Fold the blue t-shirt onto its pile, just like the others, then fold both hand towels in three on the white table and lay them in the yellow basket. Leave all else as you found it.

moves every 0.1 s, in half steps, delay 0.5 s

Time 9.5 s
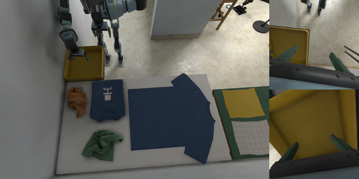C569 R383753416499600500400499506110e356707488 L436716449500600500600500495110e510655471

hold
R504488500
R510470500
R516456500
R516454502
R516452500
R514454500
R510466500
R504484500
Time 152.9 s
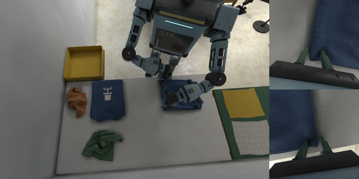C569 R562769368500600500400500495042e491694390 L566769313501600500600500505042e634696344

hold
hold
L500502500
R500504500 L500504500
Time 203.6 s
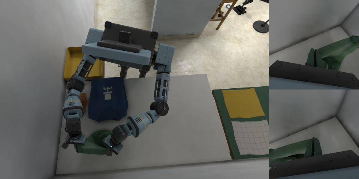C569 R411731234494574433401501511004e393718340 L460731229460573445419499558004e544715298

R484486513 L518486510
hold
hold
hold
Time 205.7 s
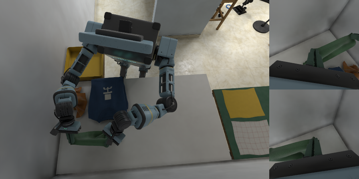C569 R413698246497570429400502506004e392704344 L463698242457572446421498561004e550693299

R482466500e518448517 L513466495e501444522
R481468498e522448518 L515468495e497444525
R481480498e526450519 L515480493503496495500e496446529
R481500496505504503500e529458521 L514500491e492456532
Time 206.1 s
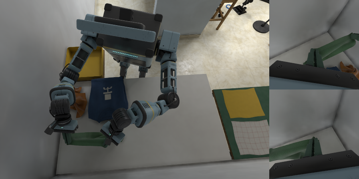C569 R413685246496569428400502507004e396690346 L463685242456571445421499561004e550677303

R481520496e523480514 L512516489505498495500e494478522
R481526496505504505500e511502504 L514524489
R481524498e500510498 L514522491
hold
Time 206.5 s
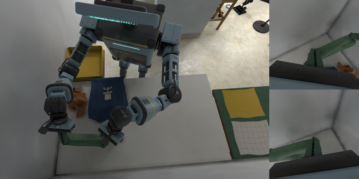C569 R413677246496569428400502507004e402679350 L463677242457571445421499561004e548665309

hold
hold
hold
hold
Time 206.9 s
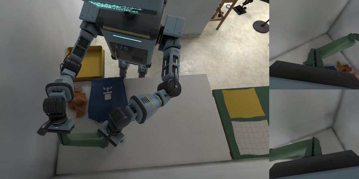C569 R413679245496571430400502507004e406676351 L463679241457573447421498561004e547663312

hold
hold
hold
hold
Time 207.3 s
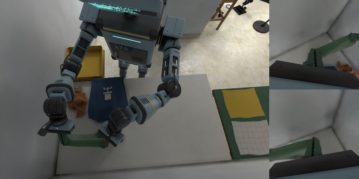C569 R413679245496571430400502507004e405676351 L463679241457573447421498561004e547664312

hold
hold
hold
hold
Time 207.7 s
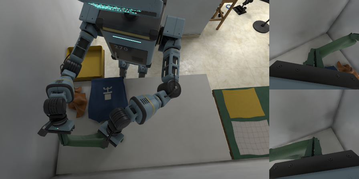C569 R413679245496571430400502507004e405676351 L463679241457573447421498561004e547663312

hold
hold
hold
hold
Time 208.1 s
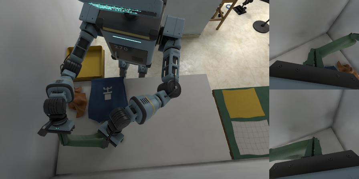C569 R413679245496571430400502507004e405676351 L463679241457573447421498561004e547663312

hold
hold
hold
hold
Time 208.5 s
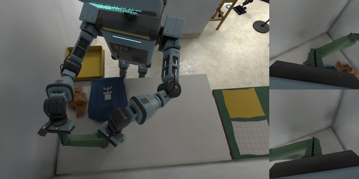C569 R413679245496571430400502507004e405676351 L463679241457573447421498561004e547663312

hold
R485490499499504504500 L511490494499496494500
R490478500499506506500 L507478494
R496464501499504506500 L507464496498496492500
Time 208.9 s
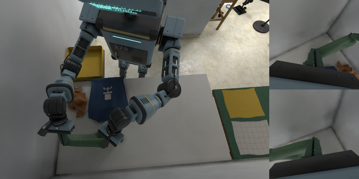C569 R413679245496571430400502507004e405676351 L463679241457573447421498561004e547663312

R505456503 L510456498499496494500
R509452506503498504500 L510450500499496496500
R514454509503496504500 L513452502
R517454513502496502500 L516454501500496498500
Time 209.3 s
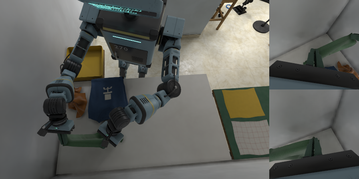C569 R413677245495571430400501508004e406676351 L463677241458573446420499561004e546663312

R522454516502494502500 L521454502
R522454520502494502500 L525454503502498498500
R525458523504494501500 L531456504
R526458529504494501500 L540458504500498498500
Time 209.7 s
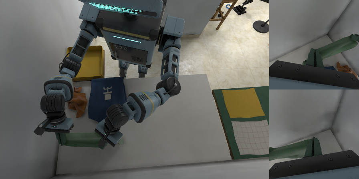C569 R415668246494571430400499507004e407671349 L463668241461574445419501559003e544657312

R527460531504494501500 L546458503500498498500
R520468527502494502500 L541466502
R512478520 L537478501502496498500
R500490512 L526490497
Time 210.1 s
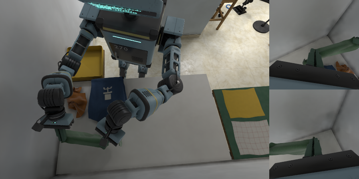C569 R420658250497572431400499503004e408665348 L467658242462574445418501558003e545651312

hold
R490500500502502502500
hold
hold
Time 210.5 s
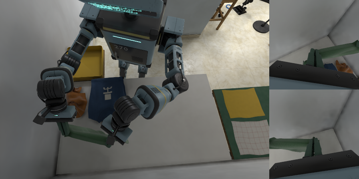C569 R427650256500573432400499498004e409662348 L475651244462574445418501558004e550648312

hold
R488502500
hold
hold
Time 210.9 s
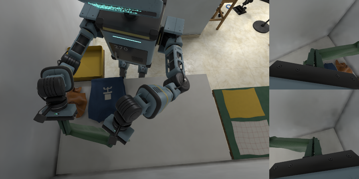C569 R428650257501574433400500498004e410662348 L476650244462575445418501557004e552647312

B499502502
B497506505
B495512508
B493517512
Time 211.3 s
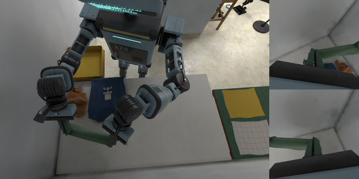C569 R428649257501574433400500498004e410662348 L476650244462575445418501557004e552647312

B491521516
B490525519
B488528521
B487531523
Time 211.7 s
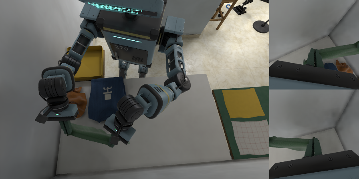C569 R432650256503574433400500496004e413662347 L480650244463575445417501556004e556647313

B486533525
B485535527
B484537528
B484537528
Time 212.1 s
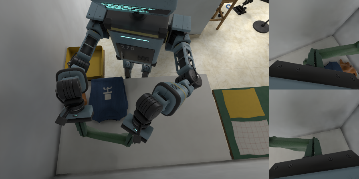C569 R452650255506574433400500491004e428662344 L501650245466575443414501551004e572647318

B484537528
B484536528
B485534526
B486532524
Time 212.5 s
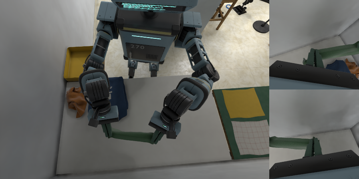C569 R477650254511574434401500484004e444661342 L527650248470575440411501545004e589647324

B487530522
L510502496500498496500 B489526520
B491522518
B492518514
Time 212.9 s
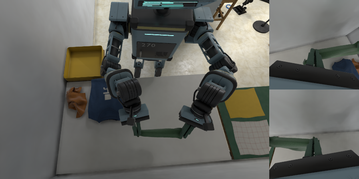C569 R508649256516574435403500476004e467662341 L558650254475575438407500538004e614647335

B494514510
B496509507
B498504504
hold
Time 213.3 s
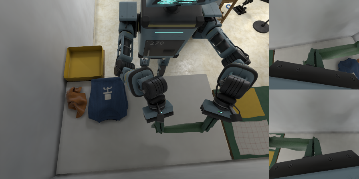C569 R532649259520574436405499470004e486662341 L581649261479574437405501532004e633647346

hold
hold
hold
hold
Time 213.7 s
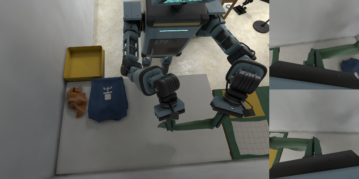C569 R542649261522574436406500467004e496662342 L592649264481574436404501529004e642647352

hold
hold
R500500500500500500500 L500500500500500500500
R500500500 L500500500
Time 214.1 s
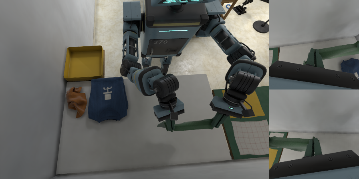C569 R541650261522574436406500467004e496662342 L591650264481575436404501529004e642647352

hold
hold
hold
hold
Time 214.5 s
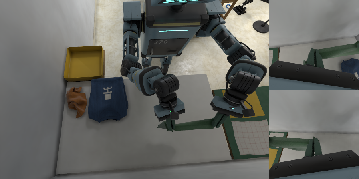C569 R541649261522574436406500467004e496662342 L591649264481574436404501529004e642647352

hold
hold
hold
hold
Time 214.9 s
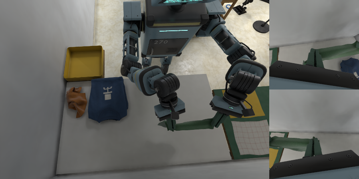C569 R542649261523574436406500467004e496662342 L590649264480574436405500530003e642647352

hold
hold
hold
hold
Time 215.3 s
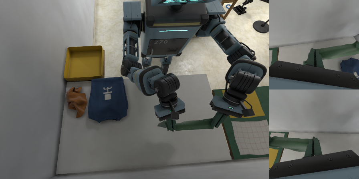C569 R542649261523574436406500467004e496662342 L590649264480574436405500530003e642647352

hold
hold
hold
hold
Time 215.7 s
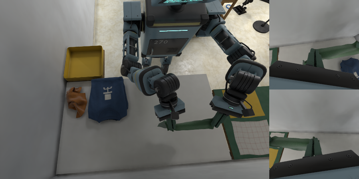C569 R542649261523574436406500467004e496662342 L590649264480574436405500530003e642647352

hold
hold
hold
hold
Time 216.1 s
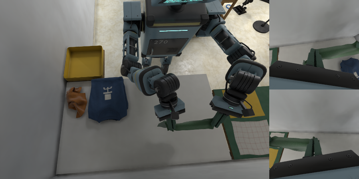C569 R542649261523574436406500467004e496662342 L590649264480574436405500530003e642647352

hold
hold
hold
hold
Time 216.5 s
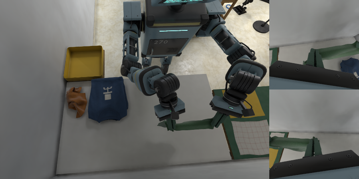C569 R542649261523574436406500467004e496662342 L590649264480574436405500530003e642647352

hold
hold
hold
hold
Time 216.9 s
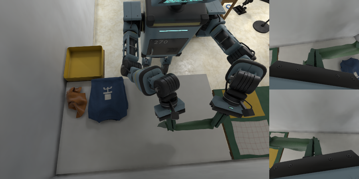C569 R542649261523574436406500467004e496662342 L590649264480574436405500530003e642647352

hold
hold
hold
hold
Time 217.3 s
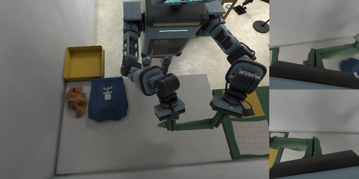C569 R542649261523574436406500467004e496662342 L590649264480574436405500530003e642647352

hold
hold
R501516494 L503516492
R505532489 L499530488
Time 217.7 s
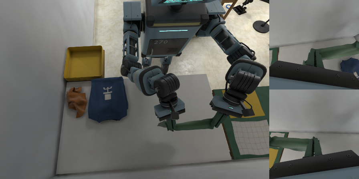C569 R542649261523574436406500467004e496662342 L590649264480574436405500530003e642647352

R508544485 L496544485
R508542487 L493544487
R505528492 L497530492
R502510498
hold
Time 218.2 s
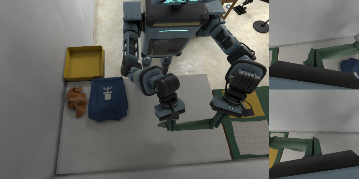C569 R542650261523574436406500467004e496662342 L590650264480574436405500530003e642648352

hold
hold
hold
hold
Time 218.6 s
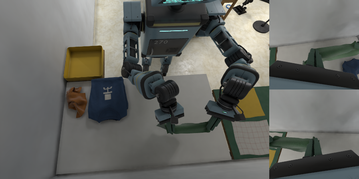C569 R543658258522574436406500467004e497667342 L589658261481574436404501529003e642652351

hold
hold
hold
hold
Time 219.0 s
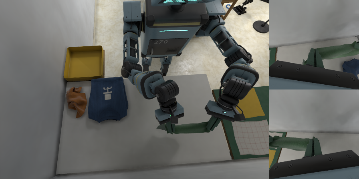C569 R543658259522574436406500467004e497667342 L589658261481574436404501529003e642652351

hold
hold
hold
hold
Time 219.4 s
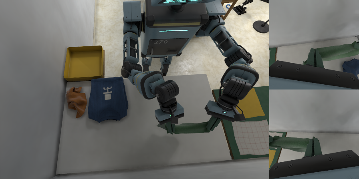C569 R543658259522574436406500467004e497667342 L589658261481574436404501529003e642652351

hold
hold
hold
hold
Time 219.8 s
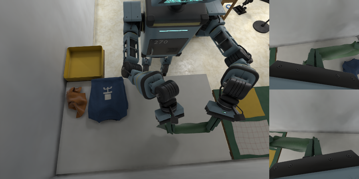C569 R543658258522574436406500467004e497667342 L589658261481574436404501529003e642652351

hold
hold
hold
hold
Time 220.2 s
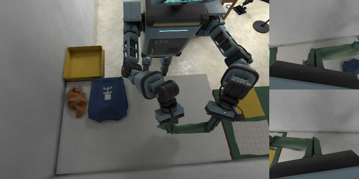C569 R543658258522574436406500467004e497667342 L589658261481574436404501529003e642652351

hold
hold
hold
hold
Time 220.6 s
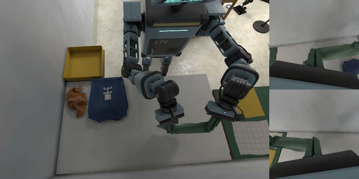C569 R543658258522574436406500467004e497667342 L589658261481574436404501529003e642652351

hold
hold
hold
hold
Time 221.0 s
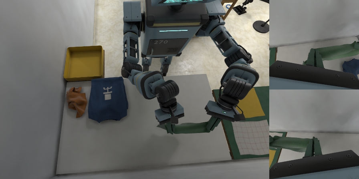C569 R543658258522574436406500467004e497667342 L589658261481574436404501529003e642652351

hold
hold
hold
hold
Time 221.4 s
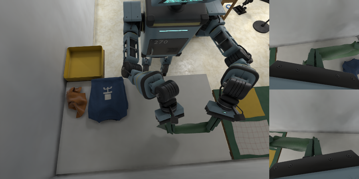C569 R543658258522574436406500467004e497667342 L589658261481574436404501529003e642652351

hold
hold
hold
hold
